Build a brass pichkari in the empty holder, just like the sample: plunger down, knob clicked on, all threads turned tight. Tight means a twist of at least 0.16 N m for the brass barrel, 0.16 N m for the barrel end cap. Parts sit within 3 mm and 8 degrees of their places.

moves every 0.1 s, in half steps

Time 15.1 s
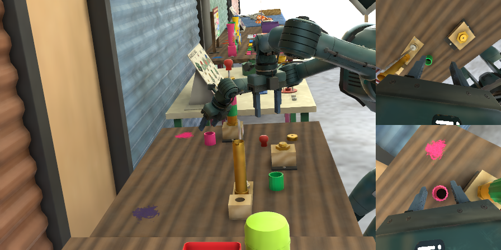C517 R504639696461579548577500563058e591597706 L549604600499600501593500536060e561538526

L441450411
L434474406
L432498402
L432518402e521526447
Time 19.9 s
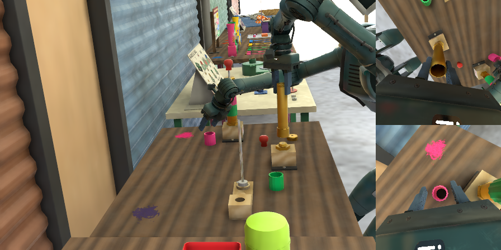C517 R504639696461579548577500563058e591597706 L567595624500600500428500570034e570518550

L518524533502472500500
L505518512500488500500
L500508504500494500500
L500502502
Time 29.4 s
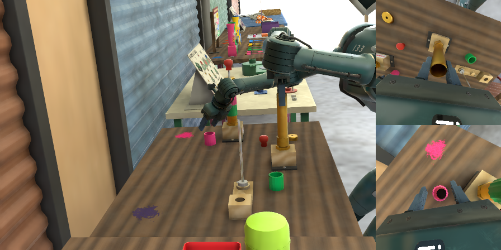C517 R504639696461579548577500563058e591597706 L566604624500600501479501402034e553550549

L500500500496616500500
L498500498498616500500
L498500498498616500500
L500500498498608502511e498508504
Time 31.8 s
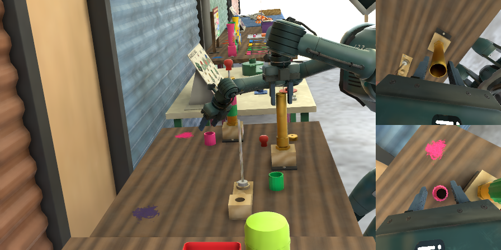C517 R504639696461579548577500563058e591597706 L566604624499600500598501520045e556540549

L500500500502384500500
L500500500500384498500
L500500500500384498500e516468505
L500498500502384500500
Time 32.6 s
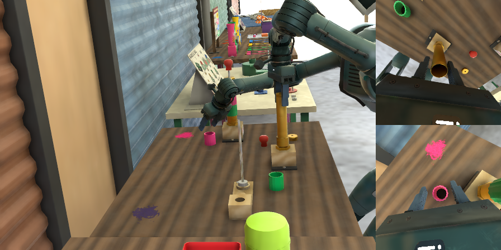C517 R504639696461579548577500563058e591597706 L566604624499600500470500596039e563527552

L500500500
hold
L500500498500508500500
L500500498500548500500
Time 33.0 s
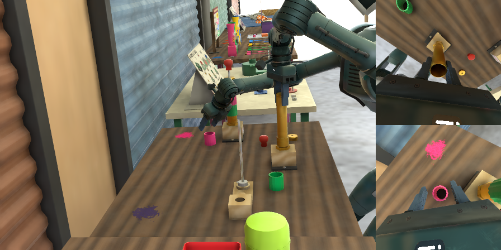C517 R504639696461579548577500563058e591597706 L566604624500600500473500596034e564527552

L500500500498592500500
L500500500498612500500e482528495
L500500498498614500500
L500500498498616500500
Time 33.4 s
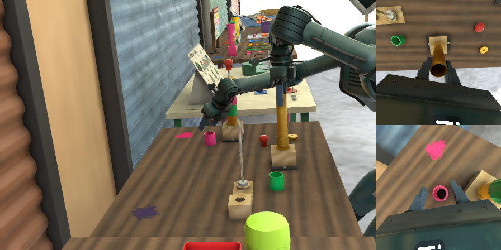C517 R504639696461579548577500563058e591597706 L566604624499600501551500586034e560532550

L500500498498618500500
L500500498498618500500
L500500498498616500500e490524501
L500500500496616500500
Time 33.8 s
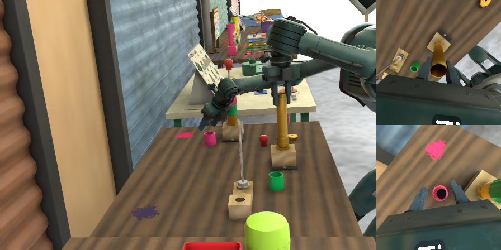C517 R504639696461579548577500563058e591597706 L566604624500600501599500517034e557539549

L500500500496616500500
L500500498498618500500
L498500498498618500500
L500500500498616502500e494518502
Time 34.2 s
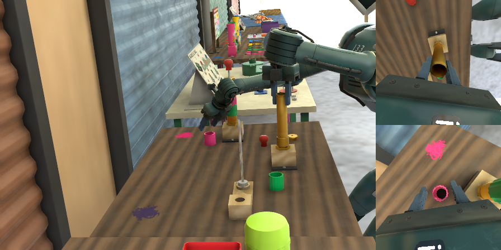C517 R504639696461579548577500563058e591597706 L566604624500600501576500435034e554546549

L500500500498616502500
L500500500498616502500
L500500500498616500500
L500500500498618500500
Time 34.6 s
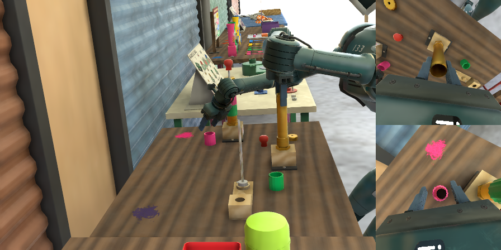C517 R504639696461579548577500563058e591597706 L566604624500600501501501400034e553550549

L500500500498618500500e496514502
L500500498498616500500
L500500498498616502500
L500500498496618502500
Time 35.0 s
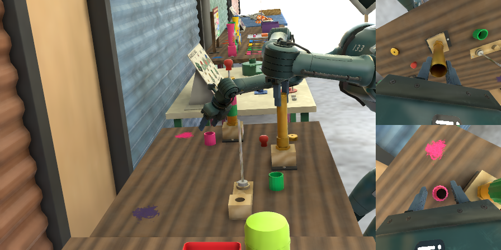C517 R504639696461579548577500563058e591597706 L566604624500600501424501435034e552554549

L500500498496608502511
L498500498496568500500
L500500500498526500500
hold
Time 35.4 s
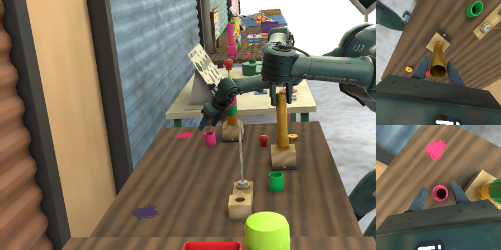C517 R504639696461579548577500563058e591597706 L566604624500600500404500472045e552556550

hold
hold
L500500500500450500500
L500500500502402500500e504480498
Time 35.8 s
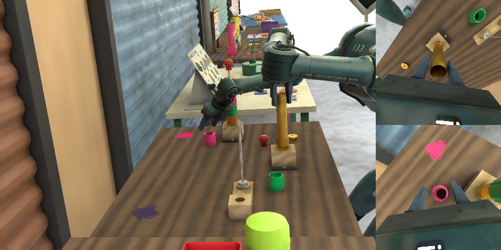C517 R504639696461579548577500563058e591597706 L566604624500600500414500449045e552556550

L500500500502386500500
L498500500502384500500
L500500500502382500500
L500500500502384500500
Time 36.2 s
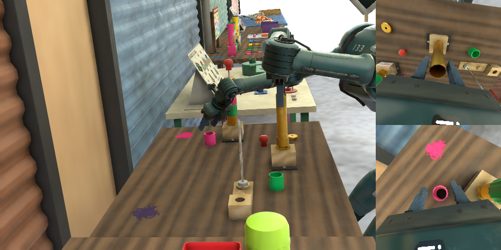C517 R504639696461579548577500563058e591597706 L566604624500600500483500402045e552552550

L500500500502384500500e506478498
L500500500502384500500
L500498500502382500500
L500498500502382500500
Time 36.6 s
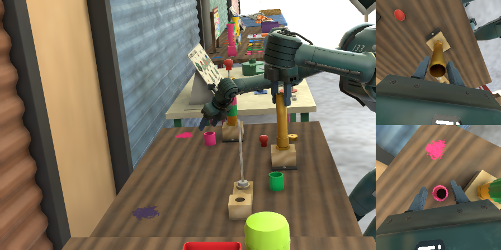C517 R504639696461579548577500563058e591597706 L566604624499600500564501423045e554547549

L500500500502384500500e508474500
L502500500502384498500
L502500500502384498500
L500500500500384500500e512470501
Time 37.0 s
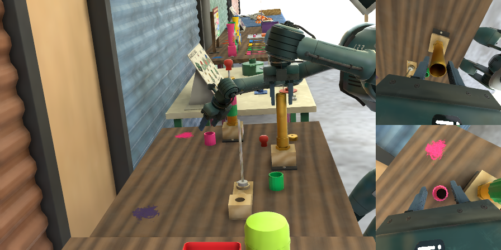C517 R504639696461579548577500563058e591597706 L566604624500600500600500498045e555543549

L498500500500384500500
L500500500502384500500
L500500500502384500500
L500500500500384500500
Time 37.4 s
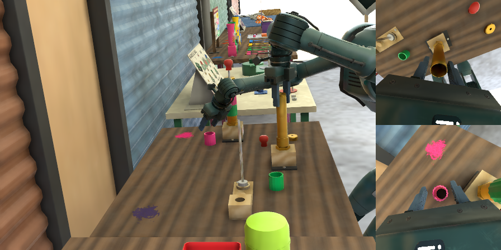C517 R504639696461579548577500563058e591597706 L566604624500600500566500575045e558536550

L500500500500382500500e518466507
L500500500502384500500
L502500500502384500500
L502500500500392500479
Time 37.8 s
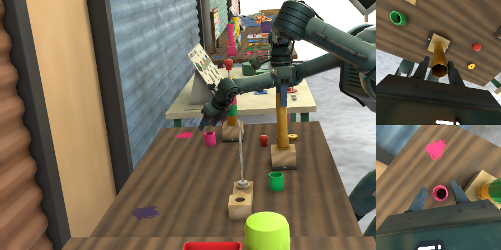C517 R504639696461579548577500563058e591597706 L566604624500600500486500599045e562530551

L500500500500432500500
L498498500500474500500
hold
L500500500
hold
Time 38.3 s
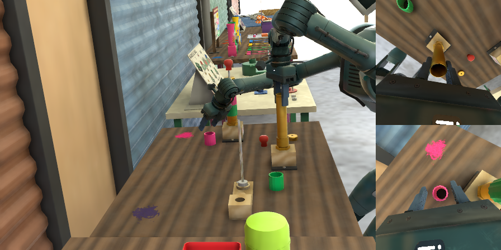C517 R504639696461579548577500563058e591597706 L566604624500600500466500594034e563527551

L500500500500508500500
L500500498500548500500
L500500498500592500500
L500500500498614500500
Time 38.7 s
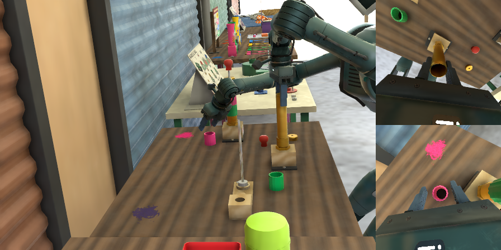C517 R504639696461579548577500563058e591597706 L566604624500600501500499600034e561530550

L500500500498616500500e484526497
L500500498498616500500
L500500498498616500500
L500500498498616500500
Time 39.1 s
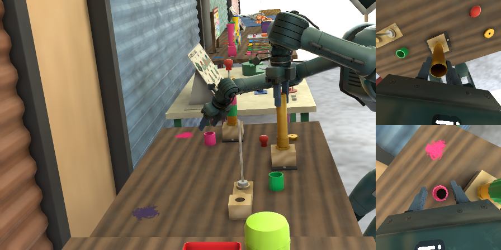C517 R504639696461579548577500563058e591597706 L566604624500600501576500565034e558537550

L500500498498616500500
L500500498498616500500
L500500500496616502500e492520502
L500500500496618502500
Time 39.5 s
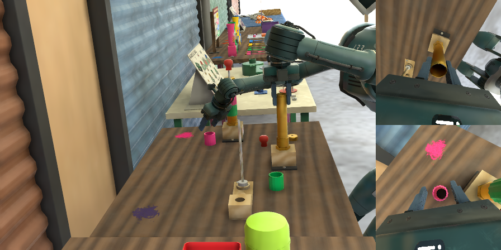C517 R504639696461579548577500563058e591597706 L566604624500600501599500485034e555543549

L500500500496618502500
L498500498498616500500
L498500498498616500500e494518500
L500500500498616502500
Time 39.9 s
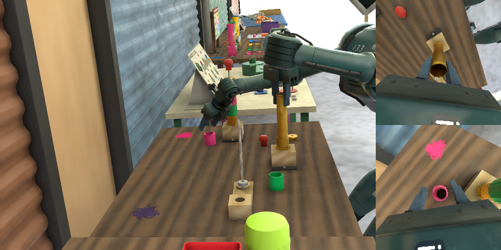C517 R504639696461579548577500563058e591597706 L566605624500600501552500415034e553548549

L500500500498618502500
L500500500498618502500
L500500498498616500500
L500500498496616502500
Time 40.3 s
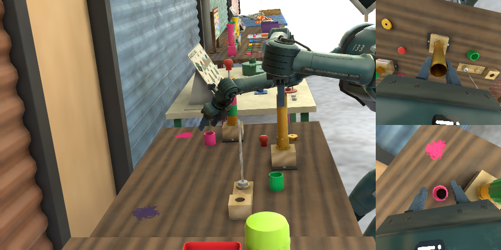C517 R504639696461579548577500563058e591597706 L566605624500600501468501405034e552553549

L500500498496616502500e498510504
L500500498496616502500
L498500498496608500500
L498500498496570502500
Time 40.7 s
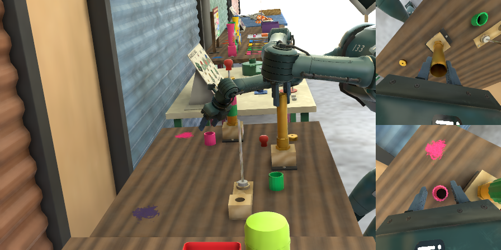C517 R504639696461579548577500563058e591597706 L566605624500600501409501459034e552556550

L500500498498528502500
hold
hold
L500500500498504502515
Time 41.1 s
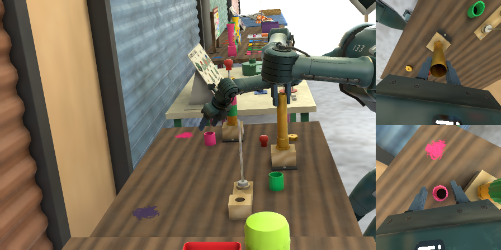C517 R504639696461579548577500563058e591597706 L566605624500600501405501470034e551557550

hold
hold
hold
hold
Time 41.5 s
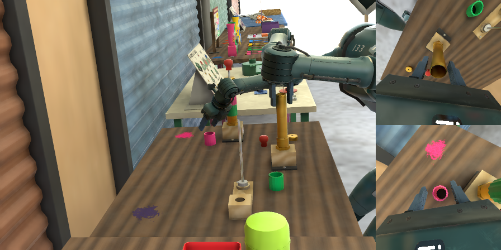C517 R504639696461579548577500563058e591597706 L566605624500600500404500471049e552556550

hold
L500472500
L504448494498496498504
L522466471494476496500
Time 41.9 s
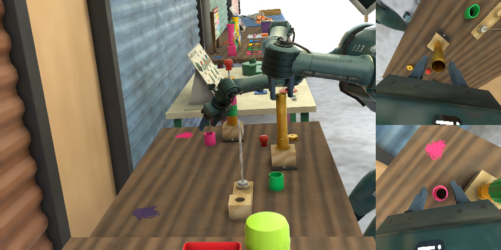C517 R504639696461579548577500563058e591597706 L567598623500600499405500468053e552554550

L543504441488454495505
L559540420483440491500e501502456
L567562414481434485506e501512446
L569572412483430481500e500532434
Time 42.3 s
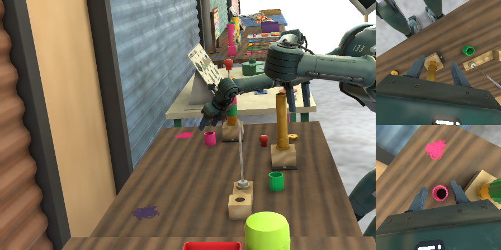C517 R504639696461579548577500563058e591597706 L580607606511599489428500430064e552554541

L565574410485426479504e505544422
L547574411487418477500e516552399
L519572419488414473500e531556380
L478564431494412468500e548556373
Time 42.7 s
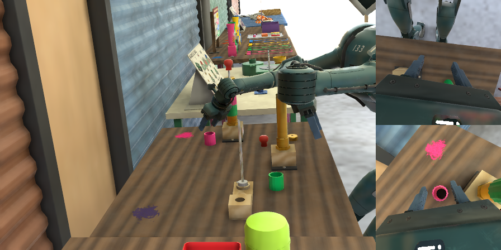C517 R504639696461579548577500563058e591597706 L587623588535594494481500402068e556564520

L441554447498414470500e557546382
L408544461502418472500
L390536475507426476503
L383530479509430477500
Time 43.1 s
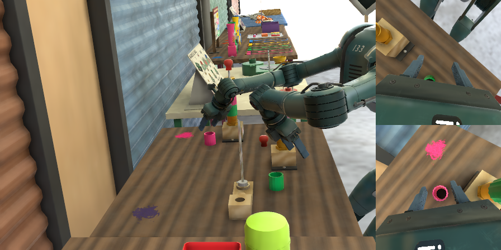C517 R504639696461579548577500563058e591597706 L567632580549584522540500408071e567573500

L387530483511436481500
L421532489507458490500
L462534496504480496500
L484524501502492500500
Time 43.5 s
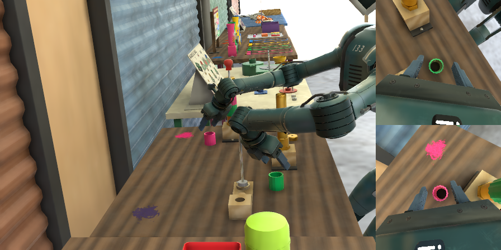C517 R504639696461579548577500563058e591597706 L552639578548579539564500423071e570578497

L494512500
hold
L500500502500500500500
hold
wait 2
